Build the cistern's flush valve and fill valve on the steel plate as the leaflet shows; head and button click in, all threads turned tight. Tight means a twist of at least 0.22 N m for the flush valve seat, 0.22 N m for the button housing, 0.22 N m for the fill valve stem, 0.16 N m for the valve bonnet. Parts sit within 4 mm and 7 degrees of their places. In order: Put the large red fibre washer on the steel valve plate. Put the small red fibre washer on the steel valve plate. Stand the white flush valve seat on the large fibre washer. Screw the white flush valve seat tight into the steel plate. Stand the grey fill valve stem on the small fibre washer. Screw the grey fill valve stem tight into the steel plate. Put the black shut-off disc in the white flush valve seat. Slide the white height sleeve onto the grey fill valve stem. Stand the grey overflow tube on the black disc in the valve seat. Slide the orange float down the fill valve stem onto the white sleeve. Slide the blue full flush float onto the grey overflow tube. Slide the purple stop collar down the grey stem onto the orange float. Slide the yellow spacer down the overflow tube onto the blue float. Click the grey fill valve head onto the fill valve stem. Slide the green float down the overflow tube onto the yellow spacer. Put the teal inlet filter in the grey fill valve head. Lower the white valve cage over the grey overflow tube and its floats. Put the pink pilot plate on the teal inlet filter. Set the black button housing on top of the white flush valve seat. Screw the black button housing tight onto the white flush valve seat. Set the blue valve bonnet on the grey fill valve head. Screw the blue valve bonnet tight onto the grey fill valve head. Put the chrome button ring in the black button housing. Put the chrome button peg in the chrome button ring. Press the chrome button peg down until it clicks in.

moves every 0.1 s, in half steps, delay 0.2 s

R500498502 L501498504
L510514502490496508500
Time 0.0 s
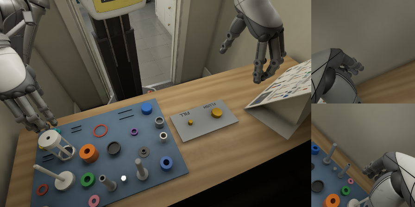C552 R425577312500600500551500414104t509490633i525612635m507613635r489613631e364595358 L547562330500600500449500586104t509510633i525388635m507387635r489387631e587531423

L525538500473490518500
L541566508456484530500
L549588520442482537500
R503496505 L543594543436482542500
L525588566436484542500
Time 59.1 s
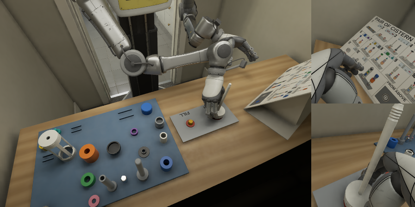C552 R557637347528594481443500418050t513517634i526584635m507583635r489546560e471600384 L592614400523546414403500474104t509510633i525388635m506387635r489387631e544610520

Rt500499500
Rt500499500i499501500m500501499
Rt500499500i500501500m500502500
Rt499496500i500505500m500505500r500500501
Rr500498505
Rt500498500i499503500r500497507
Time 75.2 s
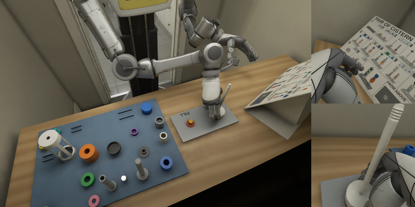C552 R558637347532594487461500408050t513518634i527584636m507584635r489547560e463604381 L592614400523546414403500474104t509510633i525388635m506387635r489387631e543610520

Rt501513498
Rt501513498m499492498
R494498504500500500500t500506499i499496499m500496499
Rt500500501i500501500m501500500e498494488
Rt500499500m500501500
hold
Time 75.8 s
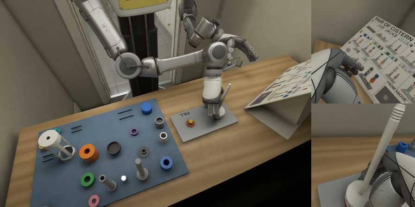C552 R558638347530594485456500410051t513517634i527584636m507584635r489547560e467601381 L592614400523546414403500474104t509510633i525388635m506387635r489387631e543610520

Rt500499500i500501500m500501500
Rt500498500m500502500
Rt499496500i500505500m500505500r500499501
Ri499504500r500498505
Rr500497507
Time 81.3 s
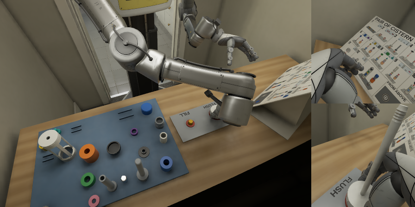C552 R558637347481594528583501556051t513517634i526584635m507585635r489544564e469570352 L592614400523546414403500474104t509510633i525388635m506387635r489387631e543610520

R488500500500592498500t500514498r500501498
R490498502502590498500t500513498e401564514
R490500504500592498500t500513498i499490499r500502499e426582541
R490500504500598498500t500513498e449600574
R490498506498604498500t500513498e478610605
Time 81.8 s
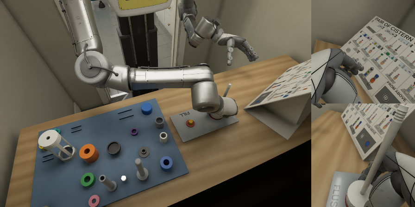C552 R558638347502594533600501493051t513518634i526585636m507586635r489545561e446582350 L592614400523546414403500474104t509510633i525388635m506387635r489387631e543610520

R490498508498610498500t500512498e513606627
R492498508498616500500t500512498e543590636
R492498508498618500500t500512498e571564629
R492498510498618502500t500512498e583526587
R494498510500616502500t500512498e589486531
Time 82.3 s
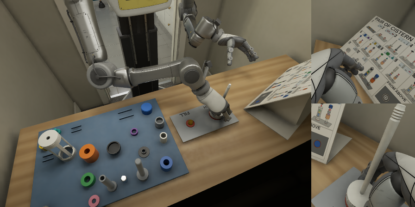C552 R558638347530594516546500411050t513519634i527585636m507586635r489547560e447610382 L592614400523546414403500474104t509510633i525388635m506387635r489387631e543610520

R496498508498602502500t500512498i497489498e586462495
R496498508498584502500t500512498e581456487
R494496506498554502500t500513499e556468492
R494496504500526502500t500513498i498491499m500493499
Rt500514498
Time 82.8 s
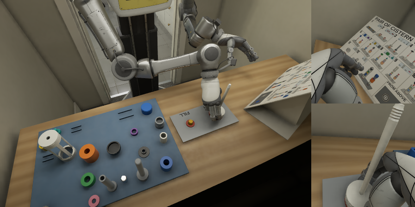C552 R558638347532594489466500406050t513518634i526584636m507585635r489547560e463605385 L592614400523546414403500474104t509510633i525388635m506387635r489387631e543610520

Rt500514498
Rt500512498i499492499m500494499
Rt500506500i499496500m500497500e500496492
Rt500499500i500501500m499500500
Rm500501500e500494488
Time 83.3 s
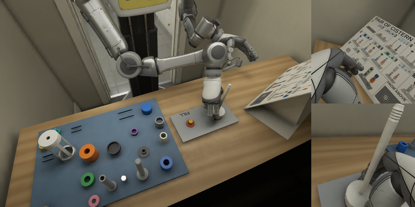C552 R558638347530594485456500410050t513518634i526584636m507585635r489547560e467603384 L592614400523546414403500474104t509510633i525388635m506387635r489387631e543610520

Ri500501500
Rt500499500m500502500
Rt500499500i500502500m500502500
Rt499495500i500504500m500504500r500499502
Rt499496500i499504500m500503500r500498505
Rr500499506
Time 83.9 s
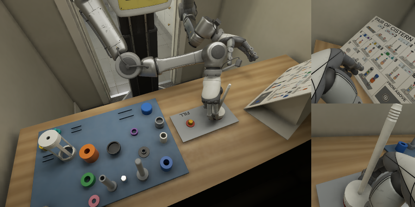C552 R557638348530594485456500410055t513515634i527586636m507587635r489547560e467603383 L592614400523546414403500474104t509510633i525388635m506387635r489387631e543610520

Rr500499506
R498498500500480500500r500499505e477490465
R496498498500454500500r500498504e447478424
R494498494500426500500t500501500r500499503e418470403
R494498492500404500500i500499500
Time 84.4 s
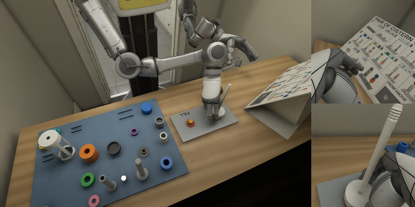C552 R557638348531594488464500407062t512511634i526590636m507590635r489544569e462601376 L592614400523546414403500474104t509510633i525388635m506387635r489387631e543610520

R496498494502392500500
R496498494502388500500
R500496494502388498500
R500496496502388498500e460394404
R502494496504394498500
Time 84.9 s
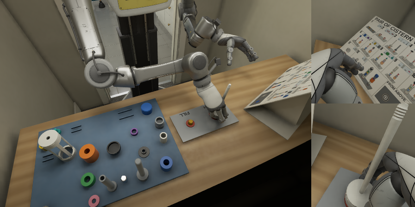C552 R557638347529595512539500408061t512512634i526589636m507590635r489544571e444593358 L592614400523546414403500474104t509510633i525388635m506387635r489387631e543610520

R500492496504404498500
R502492496504420496500
R500492492502436498500e571364463
R500492492500446500500e564420488
R502492496500446500500
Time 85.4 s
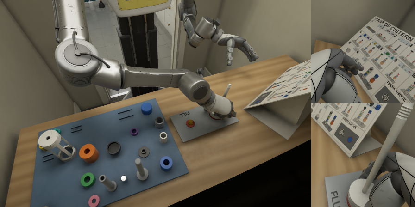C552 R557639347508594532597500476061t512512634i526589636m507590635r489544571e449555336 L592614400523546414403500474104t509510633i525388635m506387635r489387631e543610520

R504494502502440500500
R504494504502426500500
R504494504500418500500
R504496506502424500500
R502496508502438500500
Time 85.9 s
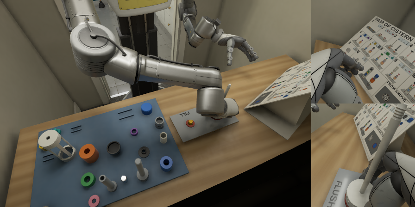C552 R558638346492595532597500523061t512512634i526589636m507590635r489544571e459557340 L592614400523546414403500474104t509510633i525388635m506387635r489387631e543610520

R498496508502464502500
hold
R494498500498498502500
R496498500
Rt500502500i500499500m500498500
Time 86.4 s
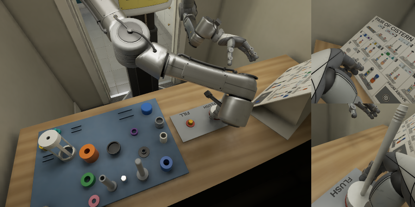C552 R558638347480594527578499562061t512512634i526589636m507590635r489544571e478560351 L592614400523546414403500474104t509510633i525388635m506387635r489387631e543610520

Rt501504500i500496500m500495500
Rt501504500m500495500
Rt501504500i500495500m500495500
Rt501504500i500494500m500500499
Rt500499500i500498500
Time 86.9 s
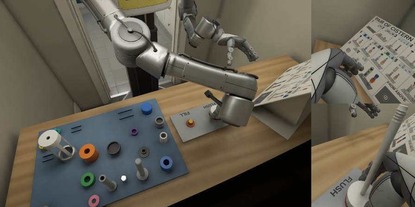C552 R558638347479594526578500562054t513516634i526585636m507586636r489544571e478560352 L592614400523546414403500474104t509510633i525388635m506387635r489387631e543610520

Rt500505499i500497499m500496499
Rt501510499i499495499m500493499r500500497
Rt501515498i499492499m500491499
Rt501514498r500500497
R496498500500506500500t501514498i499491499r500500497
R494498500500526500500t501514498r500500497e453498468
R492498498500550500500t501514498i499492499r500500497
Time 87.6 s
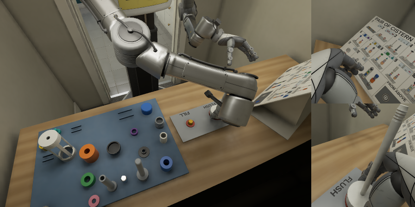C552 R558638347479594526578500562051t513517634i526584636m507585635r489544568e478560352 L592614400523546414403500474104t509510633i525388635m506387635r489387631e543610520

R490498498498572500500t501514498r500501497
R490498498498580498500t501514498r500501497e400468442
R490498498500574498500t500514498m499491498r500501497
R492498498500564498500t500513498
R492498500500552498500t500513498r500501498
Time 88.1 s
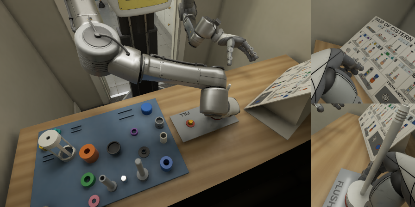C552 R558638347496595532600501510051t513518634i526584636m507586635r489545562e456553338 L592614400523546414403500474104t509510633i525388635m506387635r489387631e543610520

R492498506502546498500t500513499i499491499e462506491
R490498506502550498500t500513499r499502499e428588507
R490498506500560498500t500513498
R490500506500580498500t500512498
R490500508500598498500t500511498i498489498
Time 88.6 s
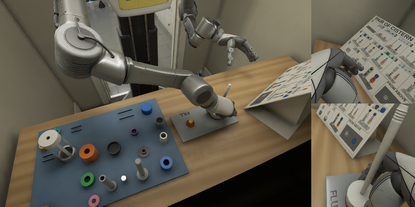C552 R558638347509594531595501469050t513519634i527585636m507586635r489547560e448554336 L592614400523546414403500474104t509510633i525388635m506387635r489387631e543610520

R492498508498608498500t500511498e495636588
R492498508498610500500t500511498e533606589
R494498508498608500500t500511498e561584590
R494498508498608500500t500511498e583566593
R494498508498610500500t500512498e600548596
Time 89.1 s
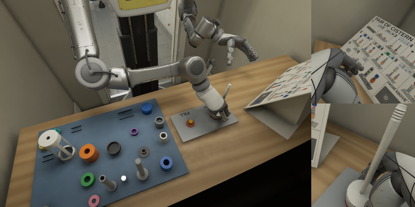C552 R558638347532594510530500405050t513519634i526585635m507586635r488547560e445593358 L592614400523546414403500474104t509510633i525388635m506387635r489387631e543610520

R496498510500608502500t500513498m500492499e611512574
R496498510500592502500t500513498i498491499e603478538
R496496508498572502500t500514498e583462515
R496496506498542502500t500514498e552472506
Rt500514498
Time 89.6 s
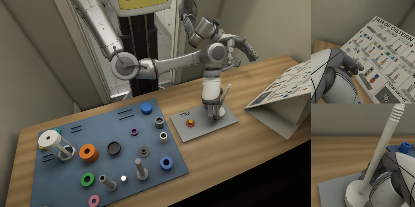C552 R558638347530594485454501411050t513518634i526584635m507584635r488547560e464597372 L592614400523546414403500474104t509510633i525388635m506387635r489387631e543610520

R494496504500504502500t500514498
Rt500514498
Rt500511499i499494499m500495499
Rt500504500i500498500m500498500
Rt500499500i500501500m500501500e502492490
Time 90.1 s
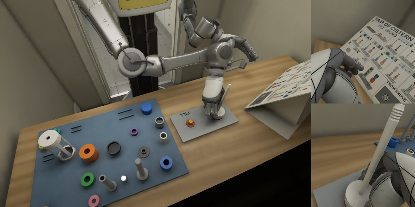C552 R558638347527594481443500418050t513517634i526584635m507584635r488547560e471593373 L592614400523546414403500474104t509510633i525388635m506387635r489387631e543610520

hold
Rt500499500i499501500m500501500
Rm500502500
Rt500497500i500503500m500504500
Rt499496500i500505500m500505500r500498503
Rt500497500r500499505
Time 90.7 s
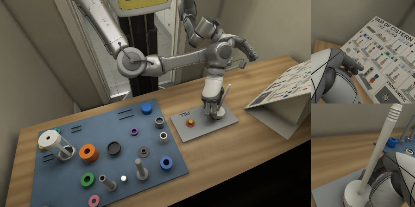C552 R557638348527594481443500418055t513515634i526586636m507586636r488547560e471592372 L592614400523546414403500474104t509510633i525388635m506387635r489387631e543610520

Ri500502500r500499506
R498498500500496500500r501499506
R498498498500478500500i500499500r501499505e477486467
R496498498500454500500r501498504
R494498496500428500500e427472425
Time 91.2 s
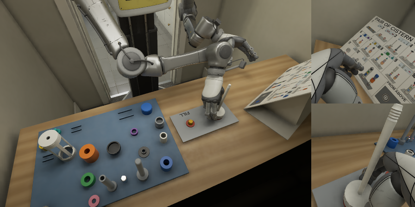C552 R557638348528594483448500415062t512512634i526590636m507590636r489545569e470591369 L592614400523546414403500474104t509510633i525388635m506387635r489387631e543610520

R494498496502410498500
R494498494502402498500
R496498494502402498500
R498496494500402498500
R500496496500400498500e442428436
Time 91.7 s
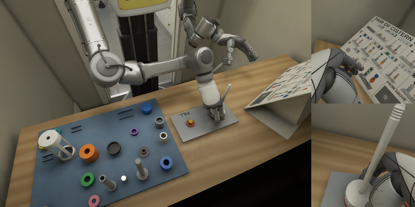C552 R557638347532595506519500402062t512512634i526590636m507590636r490543571e450583351 L592614400523546414403500474104t509510633i525388635m506387635r489387631e543610520

R500496498502400500500
R500496496504404500500e496392444
R500494496504418498500
R500492494502436496500
R498494496502462498500
